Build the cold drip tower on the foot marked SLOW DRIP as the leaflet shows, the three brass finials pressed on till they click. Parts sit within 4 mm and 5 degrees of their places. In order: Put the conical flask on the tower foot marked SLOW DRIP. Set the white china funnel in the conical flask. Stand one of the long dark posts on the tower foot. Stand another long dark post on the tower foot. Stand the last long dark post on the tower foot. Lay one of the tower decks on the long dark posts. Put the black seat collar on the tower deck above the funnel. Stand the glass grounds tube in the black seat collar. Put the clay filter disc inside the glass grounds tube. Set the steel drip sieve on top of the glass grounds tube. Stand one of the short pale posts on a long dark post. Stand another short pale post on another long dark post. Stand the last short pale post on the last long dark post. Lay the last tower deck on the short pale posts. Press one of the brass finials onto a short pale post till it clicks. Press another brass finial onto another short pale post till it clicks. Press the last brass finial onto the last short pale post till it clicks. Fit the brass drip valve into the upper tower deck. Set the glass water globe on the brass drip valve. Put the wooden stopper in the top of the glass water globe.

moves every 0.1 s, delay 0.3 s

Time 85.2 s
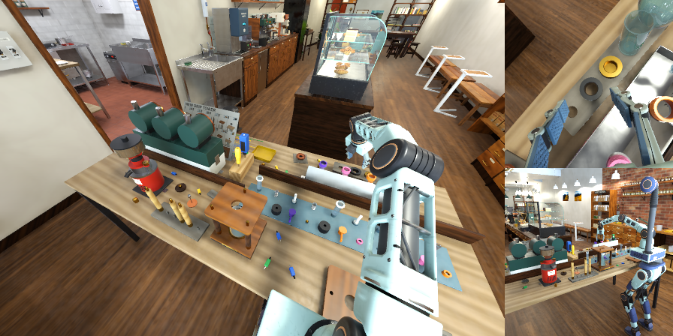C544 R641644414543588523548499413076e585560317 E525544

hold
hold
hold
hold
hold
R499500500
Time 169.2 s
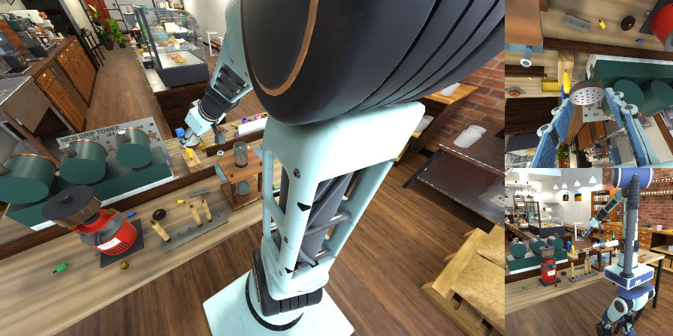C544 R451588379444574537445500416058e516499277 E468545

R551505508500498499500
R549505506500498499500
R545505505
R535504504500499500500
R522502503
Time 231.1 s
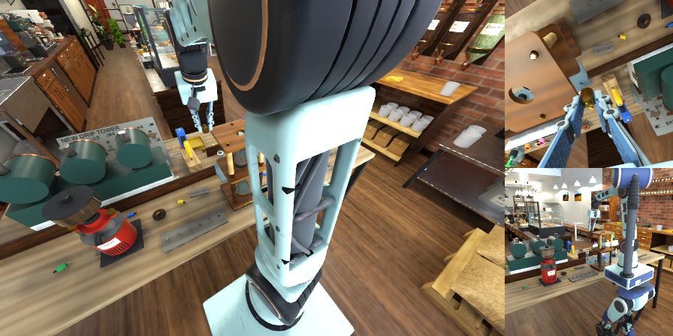C544 R464575382488595530406499465022e511500282 E468545

R526501522505500501500
R530504524507498502500
R527505520507497503500
R519504513506498502500
R509502506504499501500
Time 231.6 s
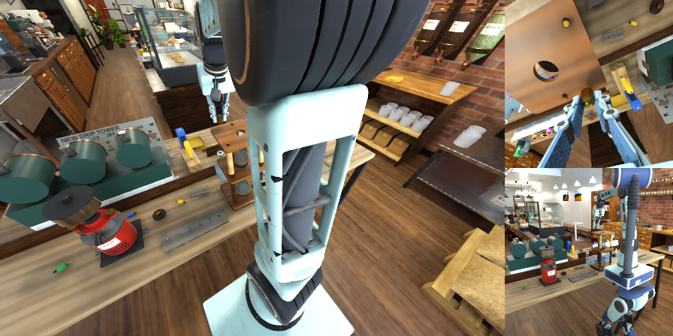C544 R476573393487593535406500465022e512500284 E468545

hold
R500499500
hold
hold
hold
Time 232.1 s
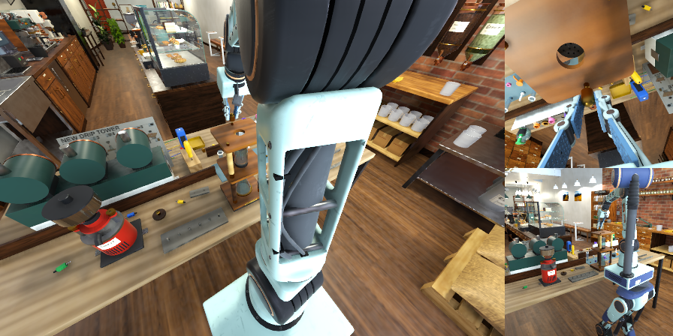C544 R485575399482589542408500462022e514500284 E468545

R500501500
R499503500
R499505500
R499505500
R499504500
R500504500
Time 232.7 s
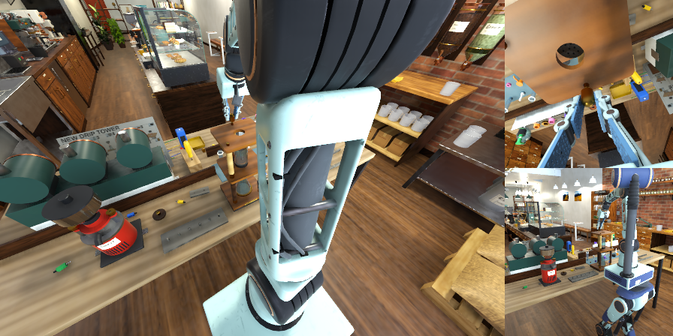C544 R484575399482589542408500462022e514500284 E468545

R500505500
R500505500
R500505500
R500505500
R500505500
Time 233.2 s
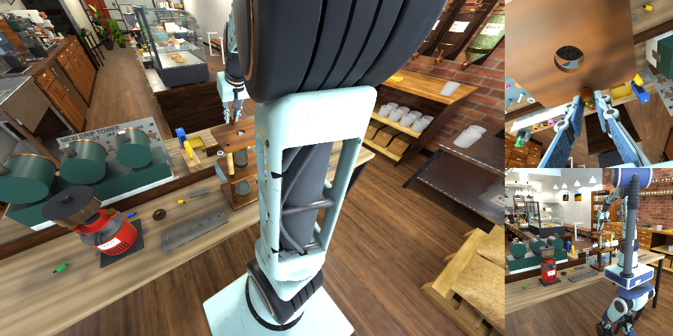C544 R484578399482589542408500462022e513500284 E468545

R500505500
R500507500
R500509500
R500511500
R500512500
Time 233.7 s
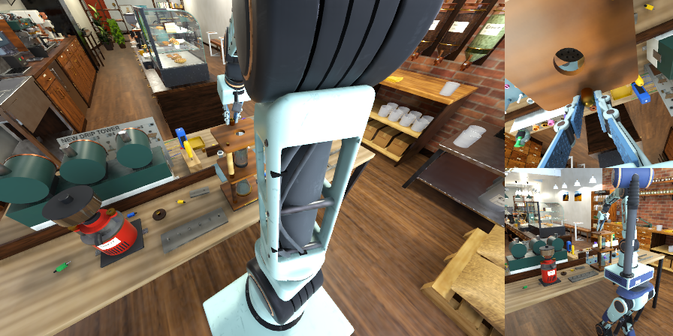C544 R484580400482588543408500462022e513500285 E468545

R500514500
R500516500
R500501501
R500500501498500499500
hold
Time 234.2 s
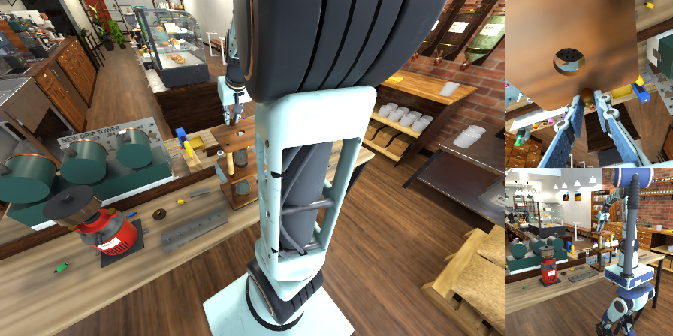C544 R484580400481588544408500462022e513500285 E468545

hold
hold
hold
R500499499499500500500
R500498499
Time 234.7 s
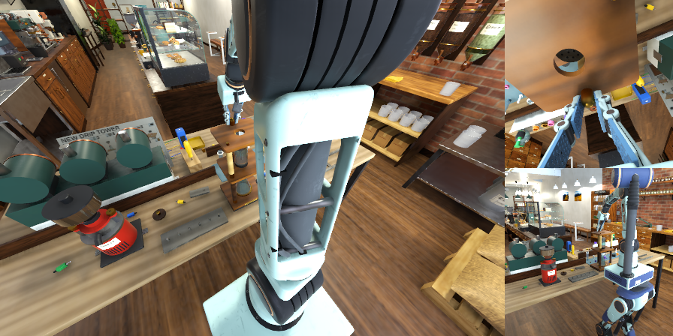C544 R484580400482589543408500462022e513500285 E468545

hold
hold
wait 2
R500501500500499500514
hold
hold
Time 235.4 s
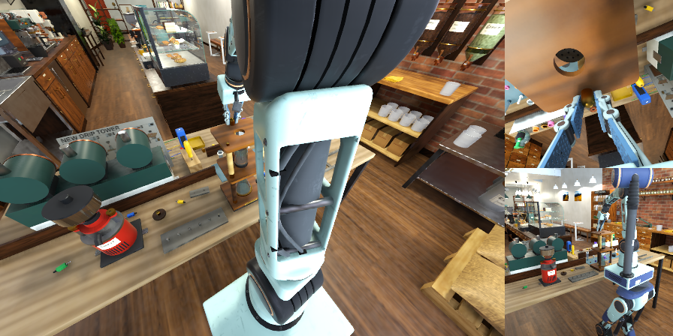C544 R484580399482589542408499462022e513500285 E468545

hold
R500499499
R501494497
R502488494
R503479492499500499500
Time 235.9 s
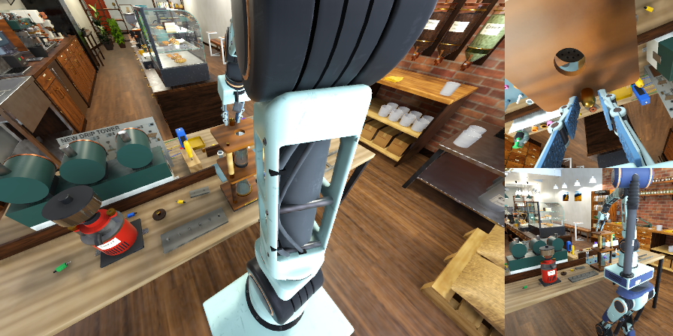C544 R484580399482589542408500461036e513500285 E468545

R503473493498500499506
R500478499497500499500
R497485506496500498500
R494490513493500497500
R492491517491500497500
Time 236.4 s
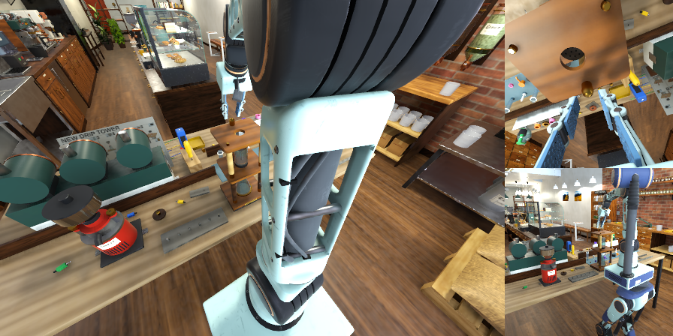C544 R485570397483590540408500461040e515500282 E468545

R492495518492499497500
R492499516493499497500
R493504514493500497500
R493511514493500497500
R493525515492499496500
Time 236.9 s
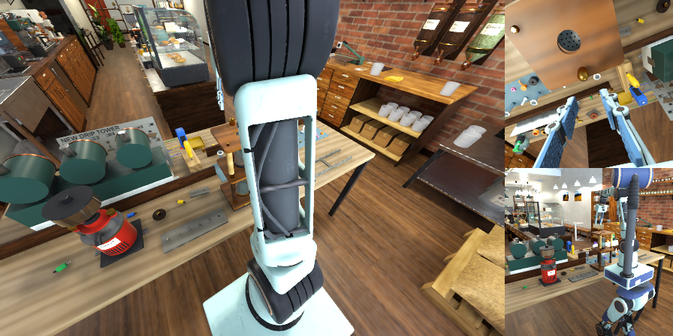C544 R482565404488595527408499460042e507503296 E468545

R493538515491499495500
R494547513491499496500
R495549510492500497500
R497546507493500497500
R497543505494500497500
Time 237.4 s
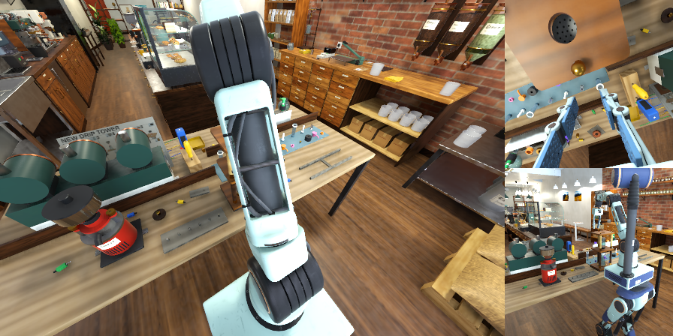C544 R478578412495599512409500459042e498513315 E468545

R498532504497500498500
R499521503498500499500
R500509501
R500503500
hold
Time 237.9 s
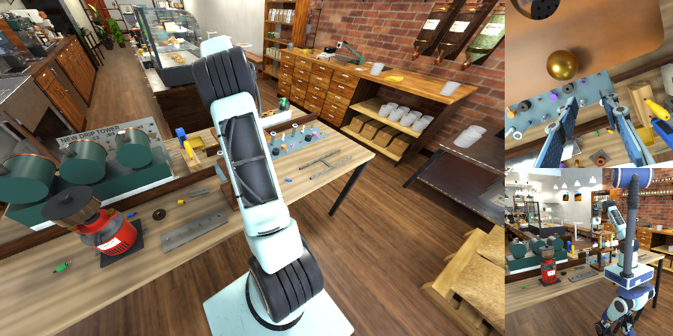C544 R477600415500600500409500459042e492524327 E468545

hold
hold
B506503500
B517509499
B530515498
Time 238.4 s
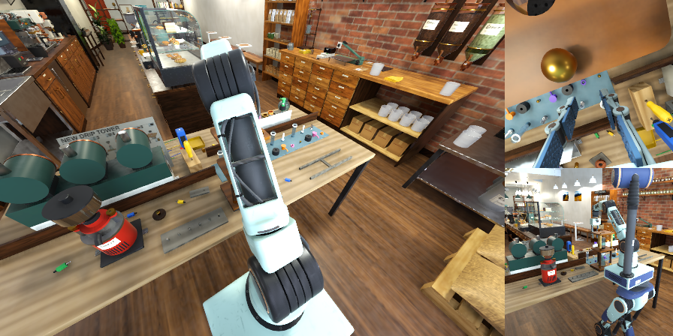C544 R476601415500600500409500459042e492525329 E468545

B540520497
B548524497
B552526497
B555527497
B554527496
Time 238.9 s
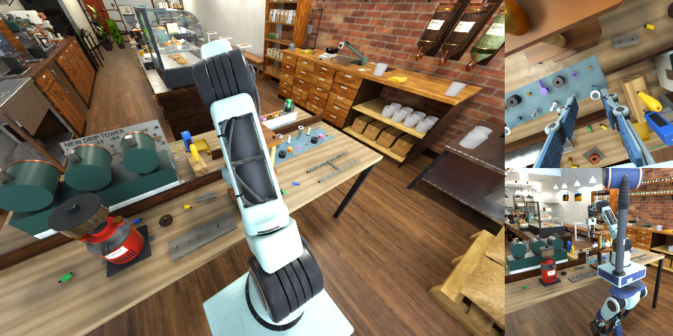C544 R476601415500600500409500459042e494525327 E468545

B551526496
B545523497
B535518498
B525512499
B513506499
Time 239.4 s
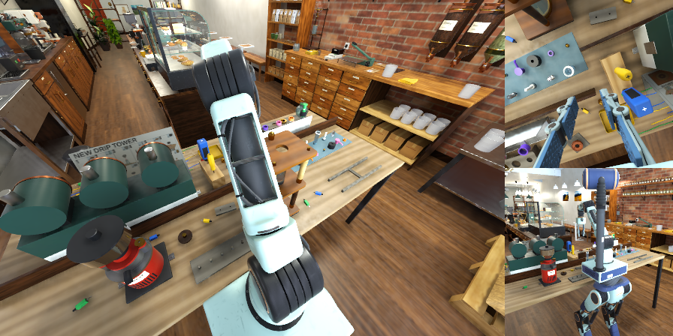C544 R477602415500600500409500459042e495525327 E468545

hold
hold
hold
hold
hold
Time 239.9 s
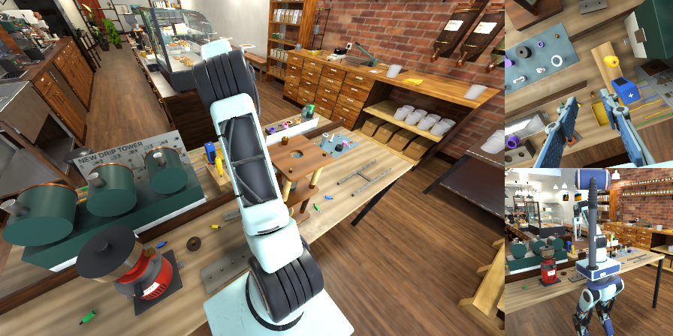C544 R476601415500600500409500459042e492525329 E468545

hold
R499506504501499500500
R497515509502497501500
R495526515503495502500
R494535519504494502500
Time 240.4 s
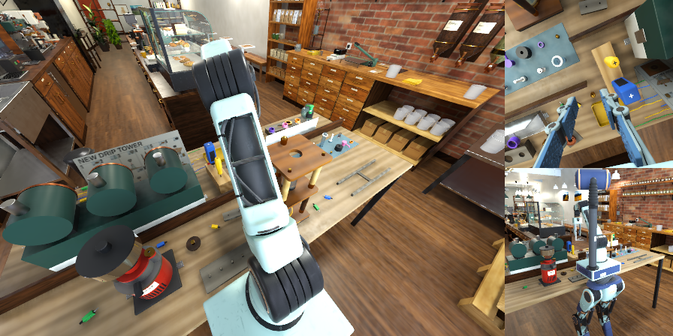C544 R476602415500600500409500459042e492525329 E468545

R493542521505493502500
R493545521506493503500
R494546520506493503500
R494547519505493503500
R494548517505494503500
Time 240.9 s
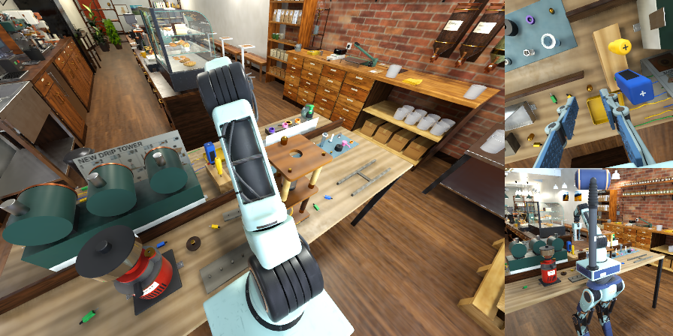C544 R473619424496600506414500450042e491531334 E468545

R495548515505495503500
R496546511504495503500
R497543509503495502500
R498532506502497502500
R499521504502498501500
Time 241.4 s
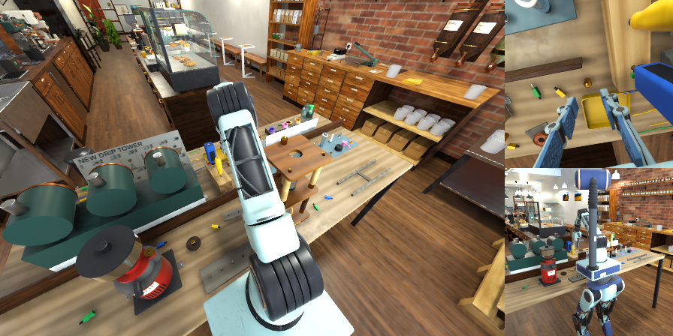C544 R470645434490599514420500440042e491541343 E468545

R499510502
hold
hold
hold
hold
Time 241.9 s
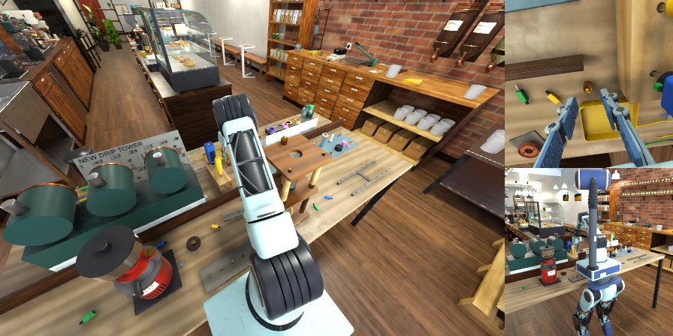C544 R470658436487598516423500436042e492549348 E468545

hold
R501505500500500501500
R501512500
R500519501
R498522503500501500500
R497522504
R497521503
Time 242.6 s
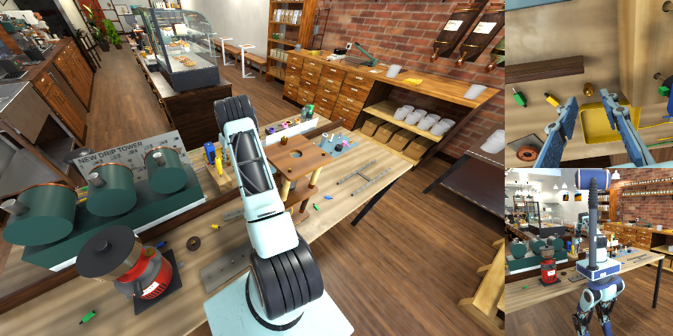C544 R470662436486598516423500436042e493550348 E468545

R498517502
R499511502
R499505502
R499502501
hold
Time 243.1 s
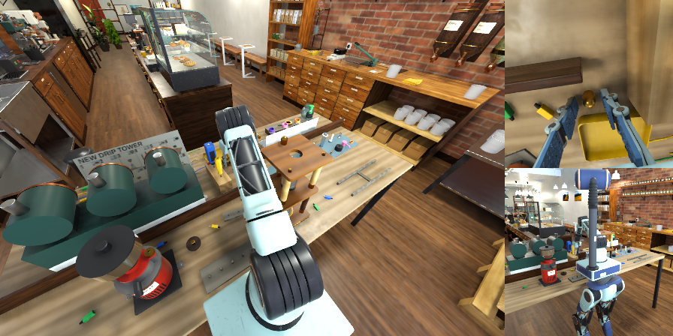C544 R469672437487598516422500437042e492558352 E468545

R500500500500500500470
hold
hold
hold
hold
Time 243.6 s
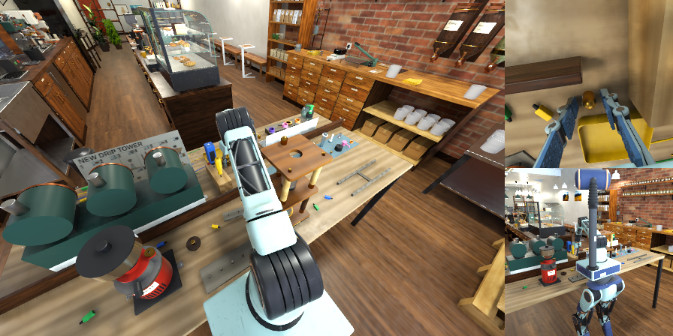C544 R468673438487598516422500437039e492560352 E468545

hold
R500499500
R500494500
R500488500
R500485499
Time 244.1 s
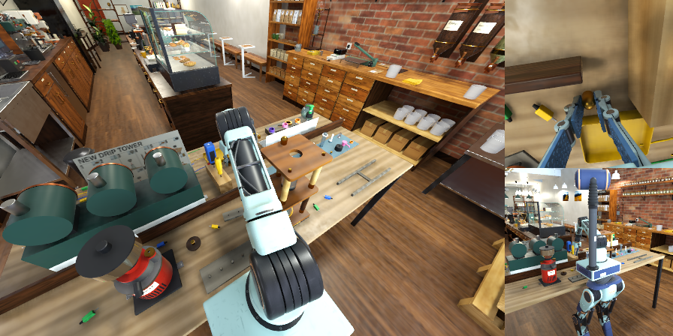C544 R468673438487598516422500437021e492560352 E468545

R500486499
R500492500
hold
hold
hold
